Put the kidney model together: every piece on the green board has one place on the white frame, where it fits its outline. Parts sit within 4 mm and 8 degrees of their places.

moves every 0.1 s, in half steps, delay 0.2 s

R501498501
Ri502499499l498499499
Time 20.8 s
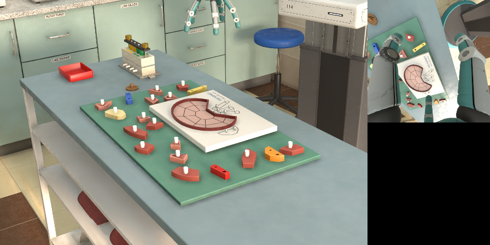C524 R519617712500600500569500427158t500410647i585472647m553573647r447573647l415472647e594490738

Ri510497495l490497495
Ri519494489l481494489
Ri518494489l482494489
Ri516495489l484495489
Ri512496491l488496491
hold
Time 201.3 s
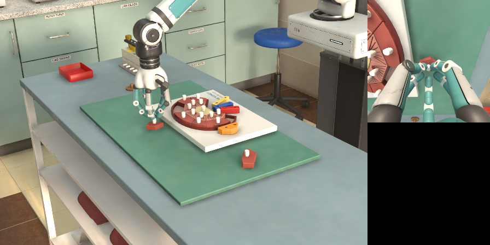C524 R471666644500600500411500545021t500482647i518494647m511515646r489515647l483494647e550552682

R501514501t500502499i497501499m499498499r502498499l503501499
Rt500505497i493502496m496495496r504494496l507502496
R501502501t500504498i495502497m497496497r504495497l506502497
hold
Rr503496498
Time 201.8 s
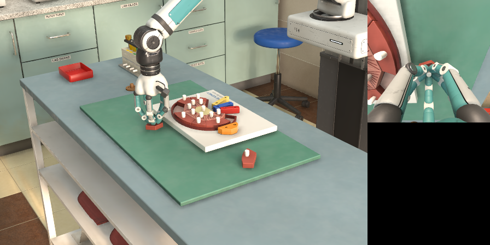C524 R471671644500600500411500545010t500488646i512496646m508511646r492510646l488496646e549555682

hold
hold
R500486503
R503468503t500503498i495501497
R506448503499502501500r503495497
R510436501499508501500
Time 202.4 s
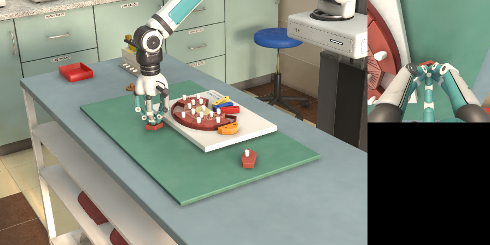C524 R471670644500600500411500545009t500488646i512496646m508510646r493510646l489496646e549554682

R528438500499522499500l505501497
R552452498500540497500
R578470495500560500500
R598488492500576500500
R610496491501586499500t500504498i494502497m497496497r503494496l506502496
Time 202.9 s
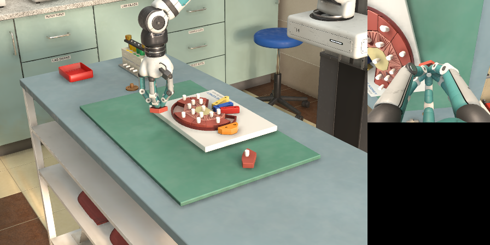C524 R477656643500600500420500560009t500488646i512496646m508510646r493510646l489496646e555542684

R613498491501590499500m496495497
R612498492499590499500
R609498495499588499500l506502497
R603498495499584499500
R596498494500578500500
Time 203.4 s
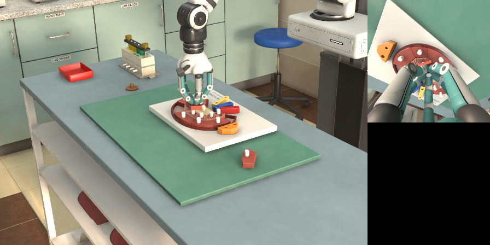C524 R506655640500600500487500599008t500488646i512496646m508510645r493510646l489496646e571526684

R575502495501562499500
R549506498500542497500
R525516500499522499500
R510526501499508499500
R501526501
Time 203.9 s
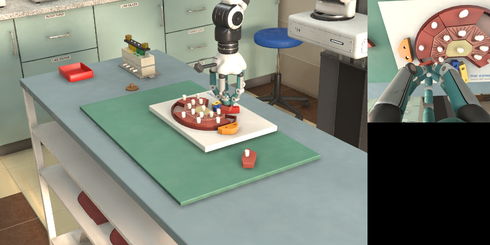C524 R529656638500600500548500588008t500488646i511496646m507510645r493510646l489496646e582518684

R500520503
hold
R500500503
R500498503
hold
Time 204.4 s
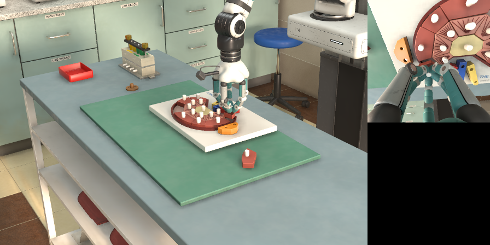C524 R530662638501600500552500586008t500488646i511496646m507510645r493510646l489496646e580521681

hold
R500498503499502504500
R499500504497504506500
R500502503
R500504503499502501500
R500506503
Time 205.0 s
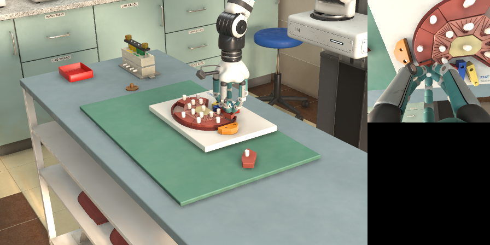C524 R529662638498600498553502585008t500488646i511496646m507510645r493510646l489496646e580520682

R497504503
R496504501
R497504503
R499504501
R500504503
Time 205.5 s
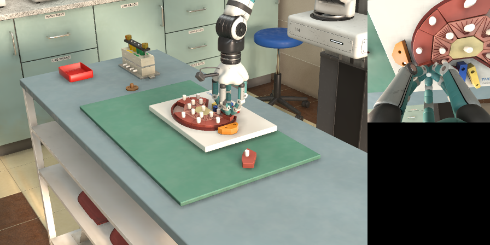C524 R529664638498600498553503585008t500488646i511496646m507510645r493510646l489496646e579521681

R501506501
R501504501
R501502501
hold
R501500504
